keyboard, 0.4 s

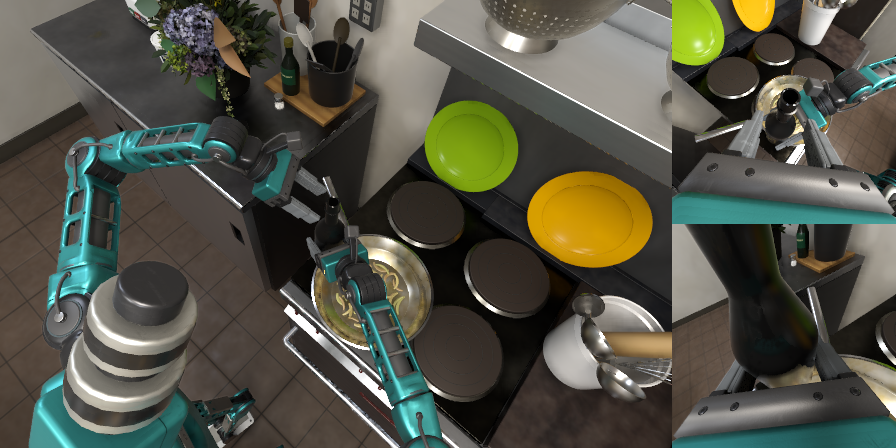R 22 797 423, -35 50 79, 92 0 40, 72. L -8 643 421, 72 68 -13, -18 0 -98, 57. Camera 930, 5 86 50, 100 -5 0

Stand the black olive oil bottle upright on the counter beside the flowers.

R> x10 L> d37 f36 s7 x14
